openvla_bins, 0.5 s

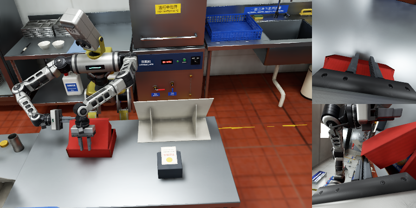R -457 86 1411, 100 -1 -6, 2 99 12, 2. L -364 227 1315, 3 95 31, -100 1 6, 30. Base. Camera 1867, -5 -79 -61

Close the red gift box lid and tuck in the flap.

128 123 130 186 127 124 0 128 128 128 128 128 128 70 128 128 128
